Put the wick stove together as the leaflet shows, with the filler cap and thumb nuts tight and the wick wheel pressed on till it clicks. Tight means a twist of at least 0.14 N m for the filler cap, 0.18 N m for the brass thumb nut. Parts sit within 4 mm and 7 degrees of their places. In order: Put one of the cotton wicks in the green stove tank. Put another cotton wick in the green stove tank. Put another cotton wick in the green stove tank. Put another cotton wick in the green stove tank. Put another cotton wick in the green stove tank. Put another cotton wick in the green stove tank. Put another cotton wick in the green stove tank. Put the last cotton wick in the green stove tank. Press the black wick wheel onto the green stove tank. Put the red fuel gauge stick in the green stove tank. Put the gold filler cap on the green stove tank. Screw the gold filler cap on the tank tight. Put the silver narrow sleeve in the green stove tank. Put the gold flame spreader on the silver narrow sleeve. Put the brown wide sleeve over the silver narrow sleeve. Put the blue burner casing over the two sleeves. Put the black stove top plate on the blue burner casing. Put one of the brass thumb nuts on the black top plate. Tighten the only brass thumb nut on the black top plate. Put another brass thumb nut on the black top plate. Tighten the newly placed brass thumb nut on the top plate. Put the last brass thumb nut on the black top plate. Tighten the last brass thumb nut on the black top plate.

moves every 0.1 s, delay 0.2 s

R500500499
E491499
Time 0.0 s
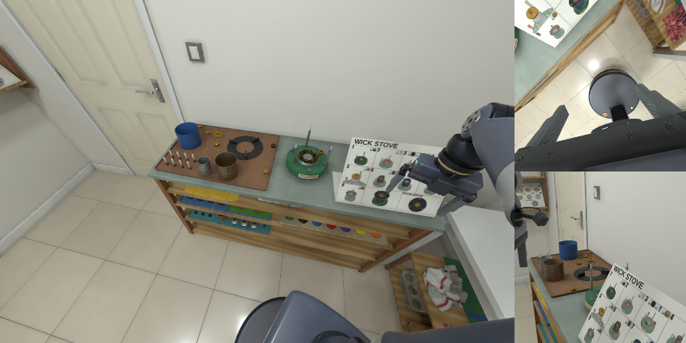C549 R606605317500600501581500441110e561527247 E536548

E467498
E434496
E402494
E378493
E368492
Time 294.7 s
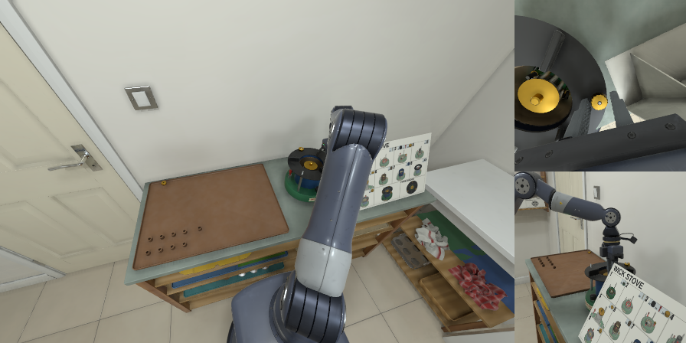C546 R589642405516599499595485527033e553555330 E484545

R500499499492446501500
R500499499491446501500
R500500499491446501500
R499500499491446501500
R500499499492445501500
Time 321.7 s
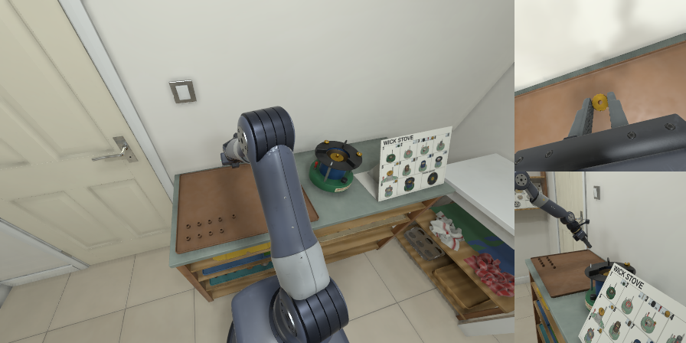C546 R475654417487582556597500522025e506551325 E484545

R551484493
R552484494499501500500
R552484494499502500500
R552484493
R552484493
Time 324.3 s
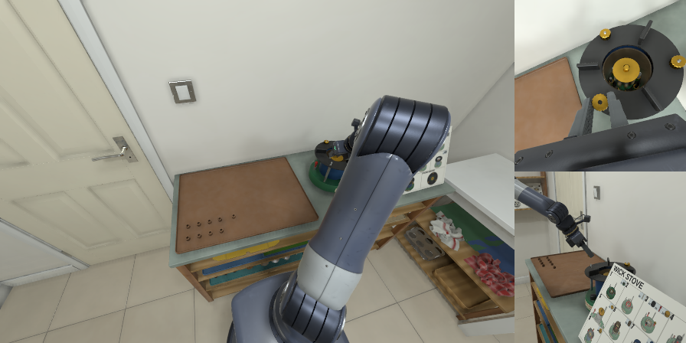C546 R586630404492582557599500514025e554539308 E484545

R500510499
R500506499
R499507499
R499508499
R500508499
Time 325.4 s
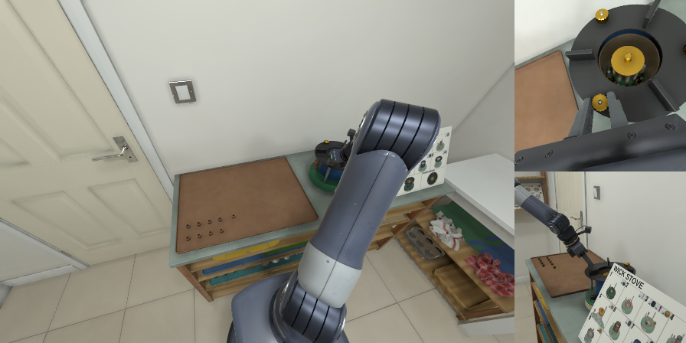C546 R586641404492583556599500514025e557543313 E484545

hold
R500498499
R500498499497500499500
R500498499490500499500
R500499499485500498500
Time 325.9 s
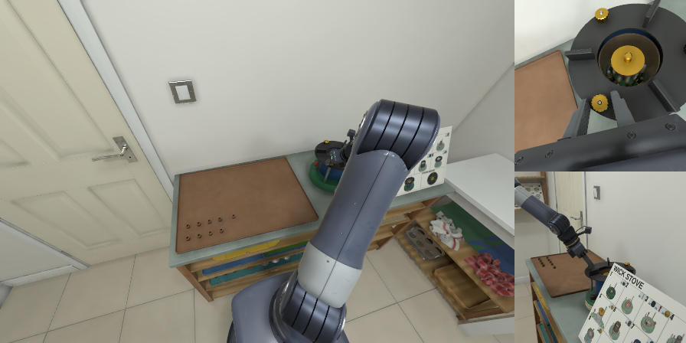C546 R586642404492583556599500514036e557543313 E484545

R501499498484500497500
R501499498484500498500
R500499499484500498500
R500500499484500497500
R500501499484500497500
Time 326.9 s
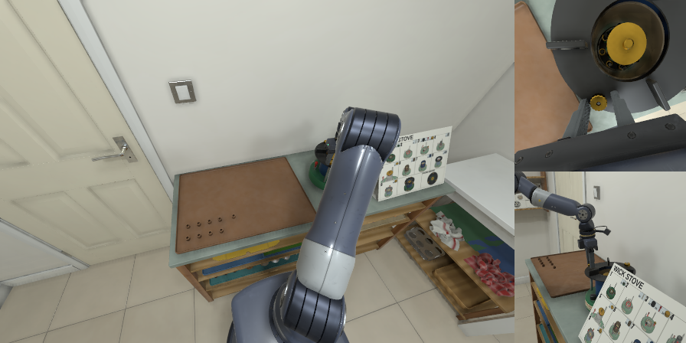C546 R586642404499600505599500513036e556554327 E484545

R500499499500446500500
R500499499500446500500
R499500500500447501500
R499499499500447501500
R500499499500446501500
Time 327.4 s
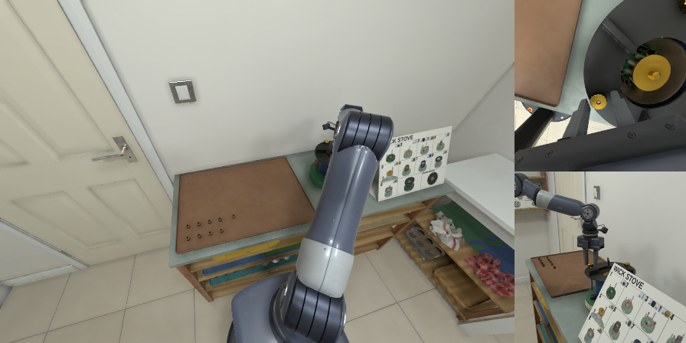C546 R586642404500600500548500588036e556556330 E484545

R500499499501447500500
R500499499501446500500
R500499499500446501500
R500500499500446501500
R500500499500458500500
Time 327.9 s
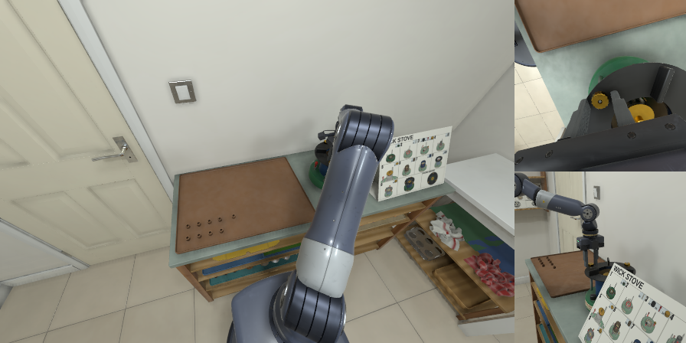C546 R586642404500600500460500592036e556555329 E484545

R499498499500479500500
R499499500
hold
hold
R500499499
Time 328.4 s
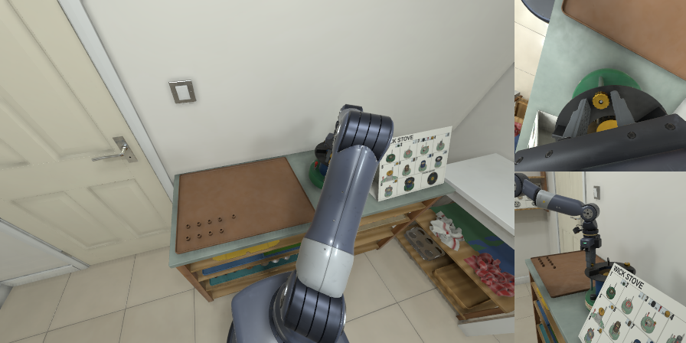C546 R586642404500600500416500554036e556556330 E484545

hold
R499499498
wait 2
R499500499
hold
R500499499500501500464
R500499499500504500500
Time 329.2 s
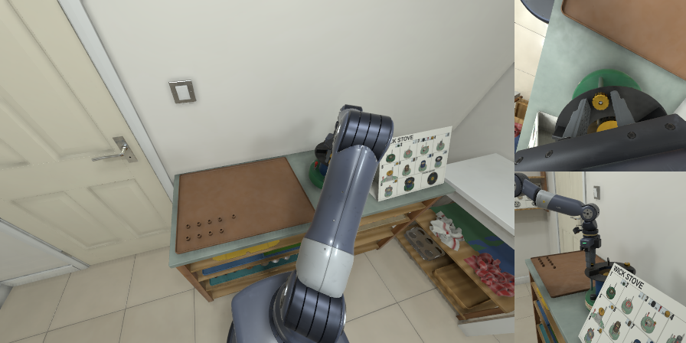C546 R586642403500600500416500554036e556555329 E484545

R499500499500509500500
R500500499500527499500
R500500499500546499500
R500500499500554499500
R499500499500555499500
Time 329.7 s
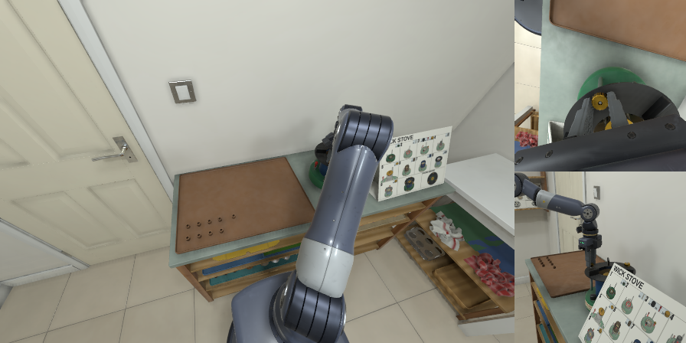C546 R586642404500600500436500577025e556555330 E484545

R499500499500555499500
R499500499500555499500
R500500499500555500500
R500500499500556500500
R500500500500556499500
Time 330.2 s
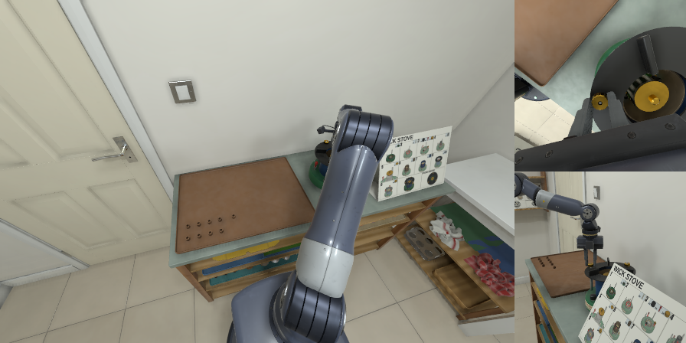C546 R586642404500600500543500590025e556555329 E484545

R500500500500556499500
R500500500500555500500
R500500500500555500500
R500500500500555499500
R500500500500556499500
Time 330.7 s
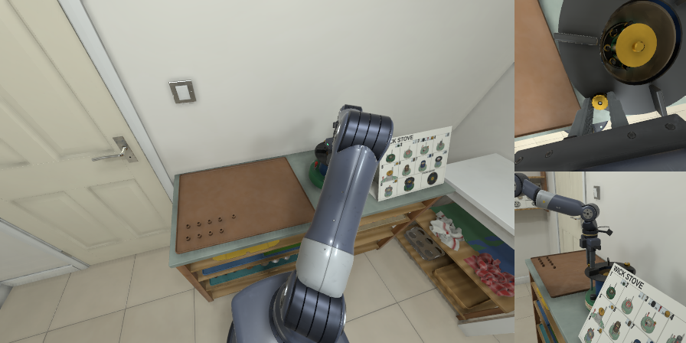C546 R586642404500600499600500509025e556556330 E484545

R500500500501556499500
R500500500501556499500
R500500500500556499500
R500500500500555499500
R500500500500555499500
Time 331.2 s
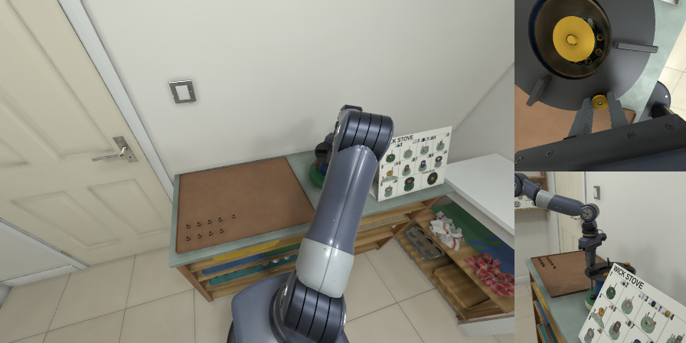C546 R586642404499600500565500424025e556555330 E484545

R500500499500556499500
R500500499500555499500
R500500499500555499500
R500500499500556499500
R500500499500556499500
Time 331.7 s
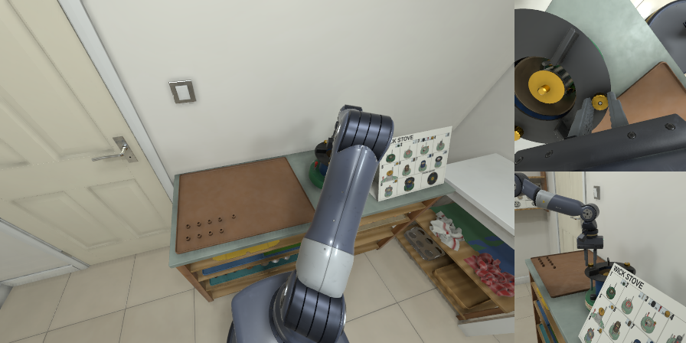C546 R586642404500600500468500405025e556555329 E484545

R500500499500556499500
R500500499500555499500
R500500499500556499500
R500500499500552499500
R500500499500532500500
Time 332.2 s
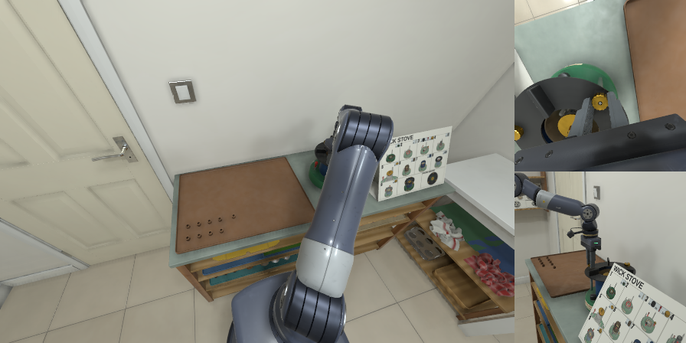C546 R586642404500600500402500481025e556555329 E484545

R500500499500511500500
hold
hold
R500499499500496500514
R500499499500490500508
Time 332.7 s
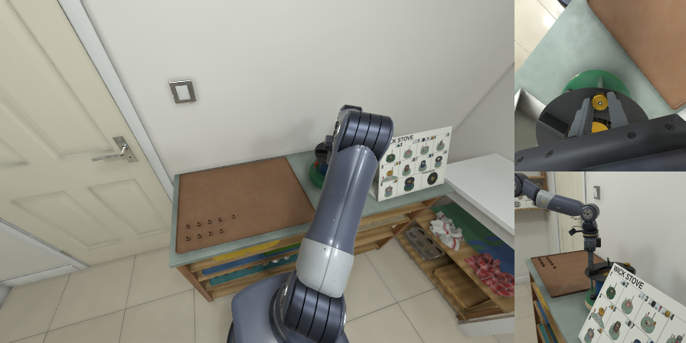C546 R586642404500600500402500520025e556556330 E484545

R500500499500472500500
R500499499500454500500
R499499499500447500500
R499499499500445501500
R500499499500444501500
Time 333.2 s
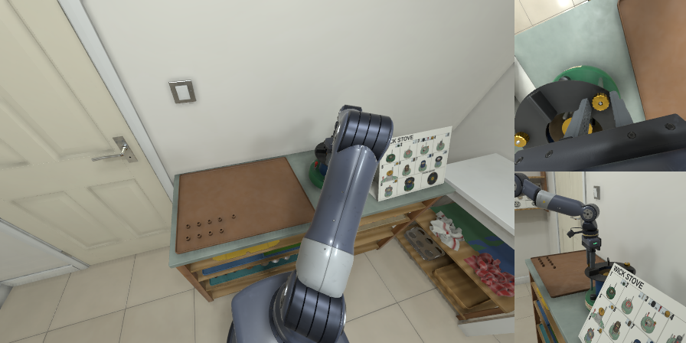C546 R586642404500600500404500470033e556556330 E484545

R501499500500445501500
R500499499500444501500
R499500499500445501500
R500499499500445501500
R500499499500445500500
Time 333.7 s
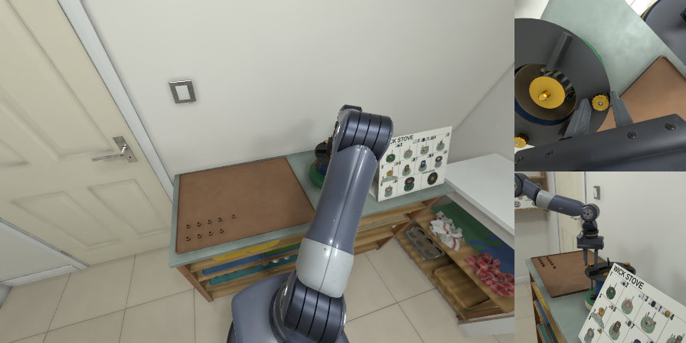C546 R586642404500600500489499401033e556556330 E484545

R500499499501445500500
R499499499500444501500
R500500499500445501500
R500500500500444501500
R500499499500445500500
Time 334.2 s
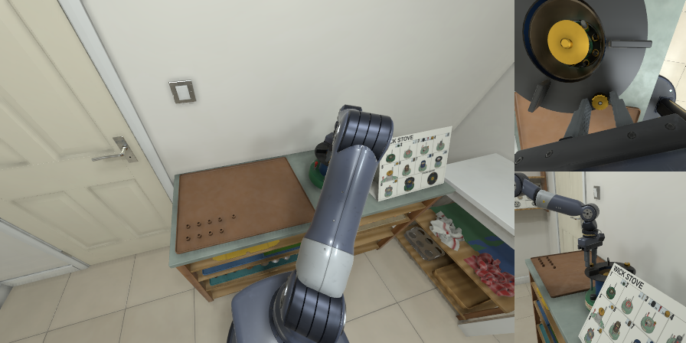C546 R586642404500600500573500432033e556555329 E484545

R500499499500444500500
R500499499500444501500
R500499499500445501500
R500500499500444500500
R499499499500445500500
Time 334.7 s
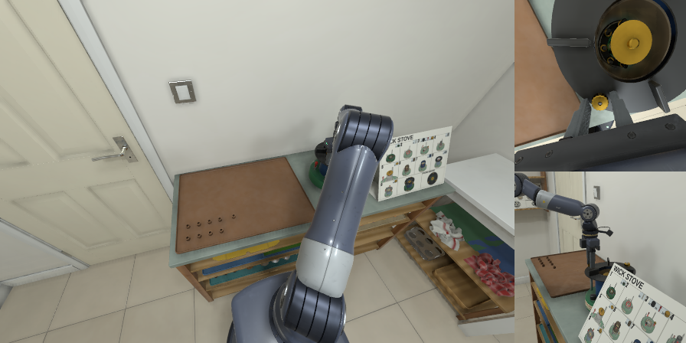C546 R586642404500600500596500529033e556555330 E484545

R499499499500444501500
R500499499500444501500
R500500499500444500500
R500499499500444500500
R500499499500445501500
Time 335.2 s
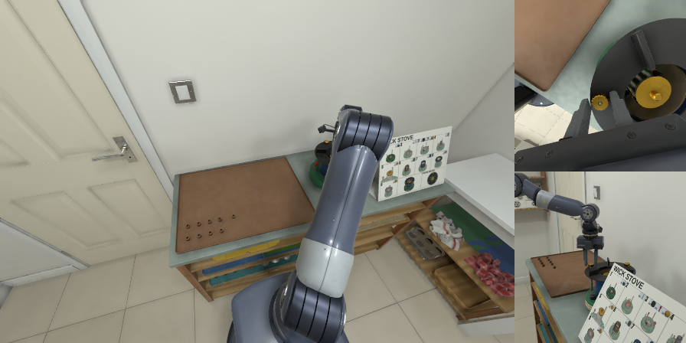C546 R586642404500600500523500597033e556556330 E484545

R500499499500445501500
R500500499500445501500
R499499499500448500500
R500499499501468500500
hold
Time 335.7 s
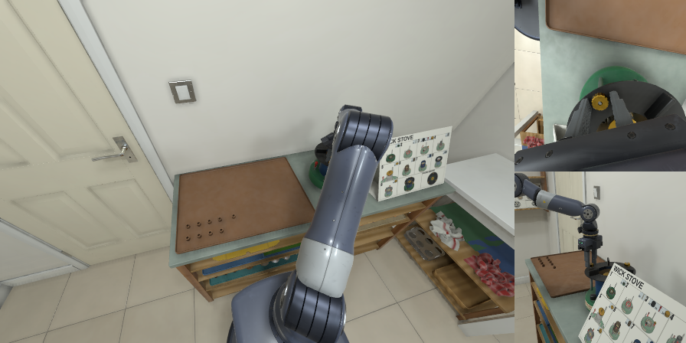C546 R586642403500600499422501562033e556556330 E484545

R500499499500499500500
hold
hold
R500500499500503500467
R500500499500510500500
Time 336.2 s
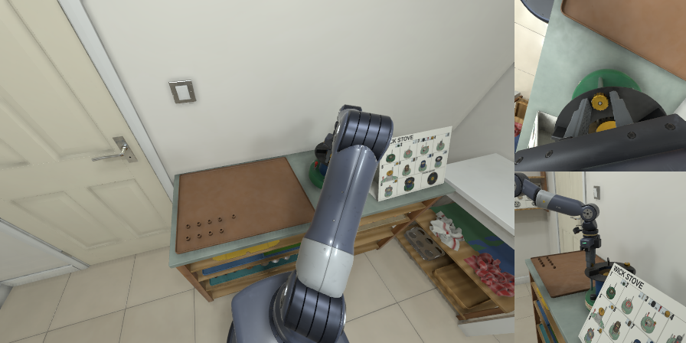C546 R586642404500600500416500554033e556555329 E484545

R500499499500528500500
R500499499500546500500
R500499499500554499500
R500499499500555499500
R500499499500555499500
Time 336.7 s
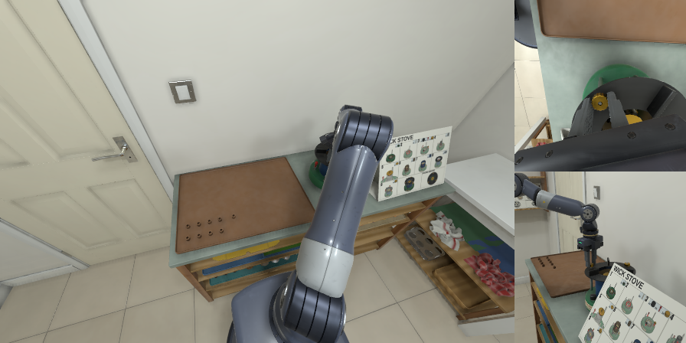C546 R586642404500600500462500592025e556556330 E484545

R500499499500555499500
R500499499500556499500
R500499499500556499500
R500499499500555499500
R500499499500556499500
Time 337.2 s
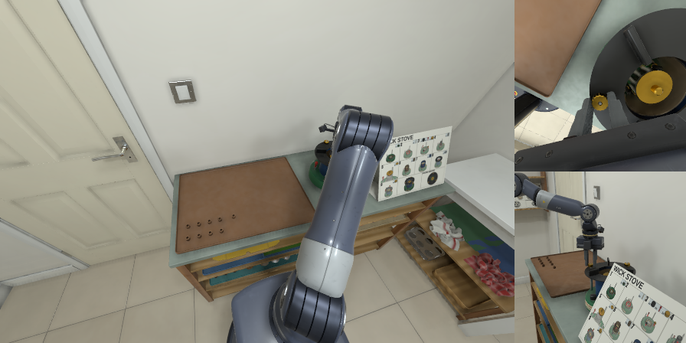C546 R586642404500600500552500586025e556555329 E484545

R500499499500556499500
R500499499500555499500
R500499499500555499500
R500499499500555499500
R500499499500555499500
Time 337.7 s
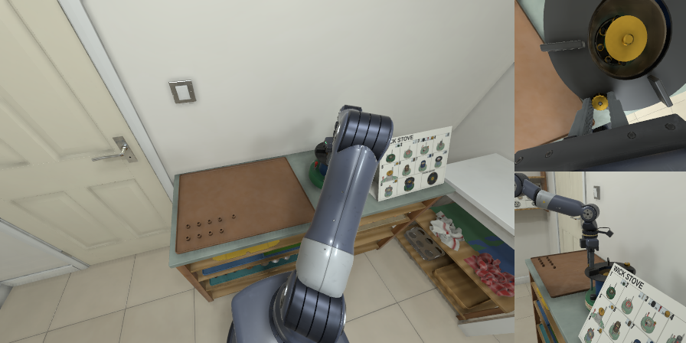C546 R586642404500600500600500498025e556556330 E484545

R500499499500555499500
R500499499500556499500
R500499499500555499500
R500499499500555499500
R500499499500555499500
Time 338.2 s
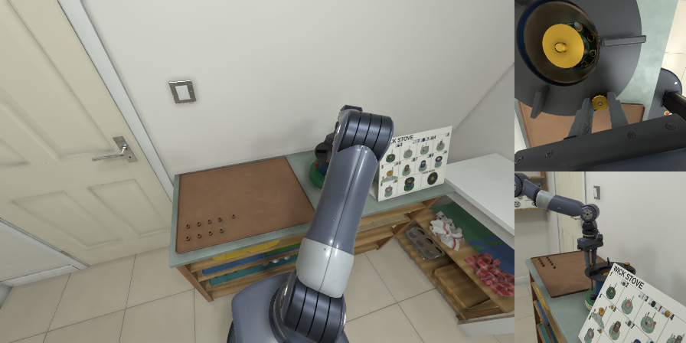C546 R586642404499600500538500408025e556555329 E484545

R500499499499555499500
R500499499499555499500
R500499499500556499500
R500499499500556499500
R500499499500556499500
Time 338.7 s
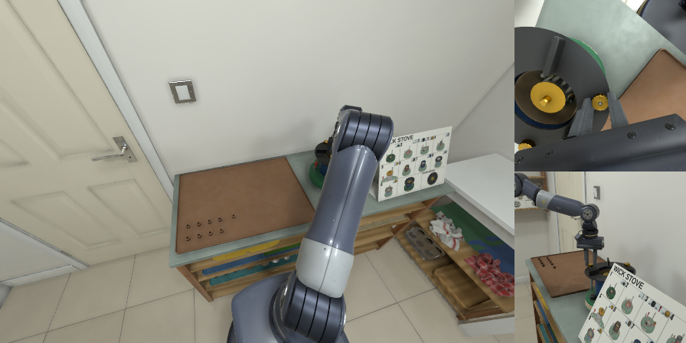C546 R586642404500600500449500414025e556555329 E484545

R500499499500555499500
R500499499500556499500
R500499499500552499500
R500499499500532499500
R500499499500511499500
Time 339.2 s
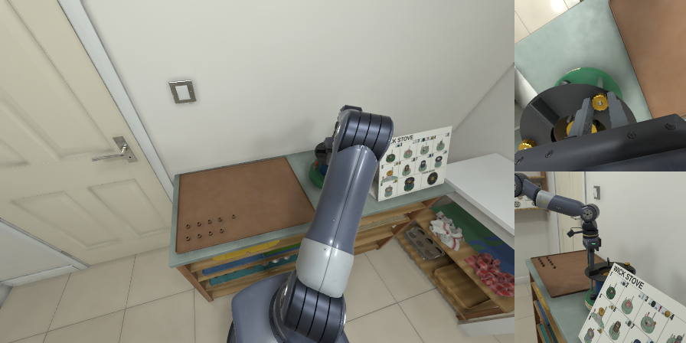C546 R586642404499600500400499501025e556556329 E484545

hold
hold
R500499499500497500515
R500499499500490500508
R500499499500472500500
R499499499500455500500
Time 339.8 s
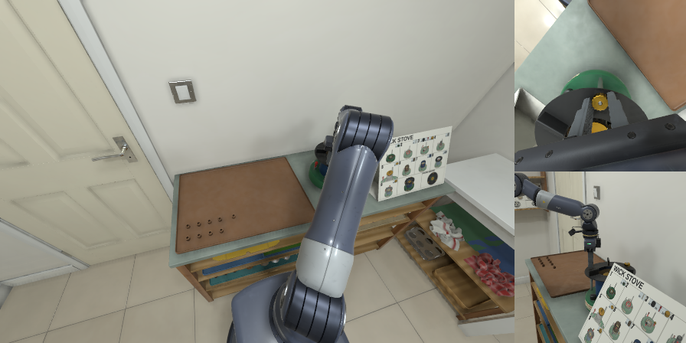C546 R586642404499600500402499518028e556556329 E484545

R499500499500446500500
R500500499500444500500
R500499500500444501500
R500499500500445501500
R500499499500444501500
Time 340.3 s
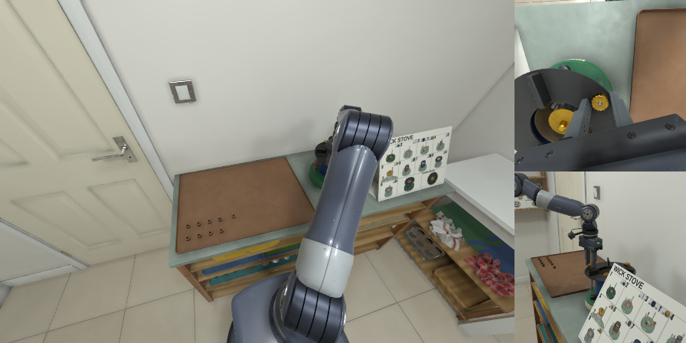C546 R586642404500600500425500434033e556556330 E484545

R500499498500445501500
R500499499500445501500
R500499499500445500500
R500500499500445500500
R499499499500445501500
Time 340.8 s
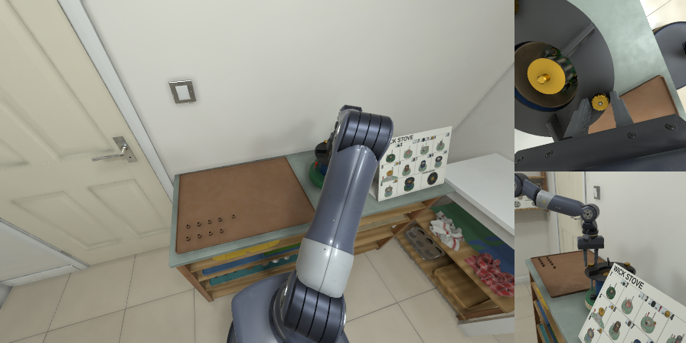C546 R586642404500600500520500402033e556556330 E484545

R500499499500445501500
R500499499500445501500
R500500499500445501500
R500500499500445500500
R500499499500444500500
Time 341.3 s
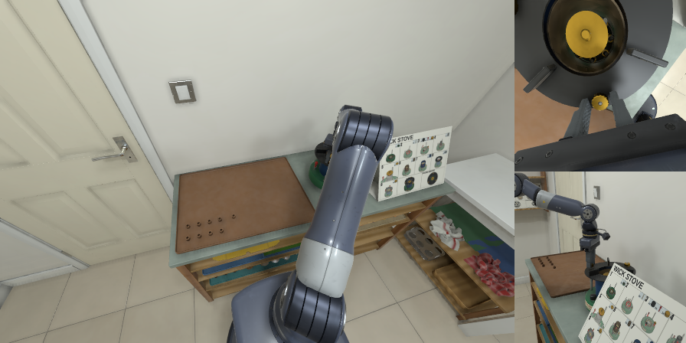C546 R586642404500600500591500458033e556556330 E484545

R499499499500444501500
R500499500500445501500
R500499499500445501500
R500499499500444500500
R500499499500445500500
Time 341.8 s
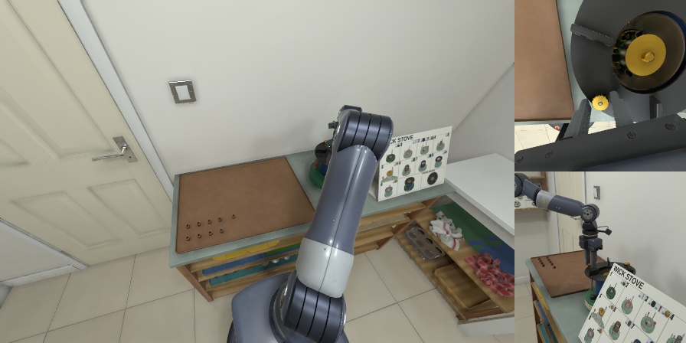C546 R586642404500600500575500566033e556556330 E484545

R499499499500444501500
R500500499500445501500
R500500499500445501500
R500499499500445501500
R500499499501445500500
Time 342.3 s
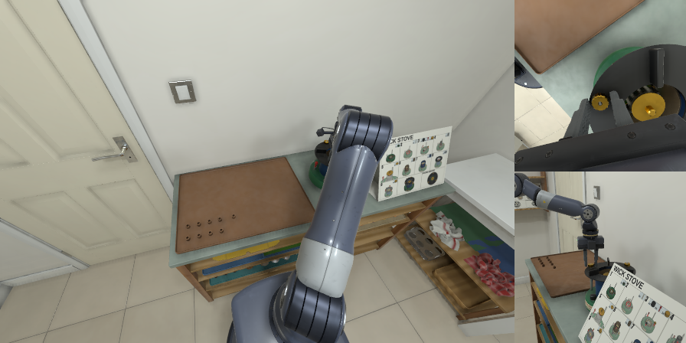C546 R586642404500600499492501600033e556556330 E484545

R500499499501448500500
R499499499500467500500
R499499500500489500500
hold
hold
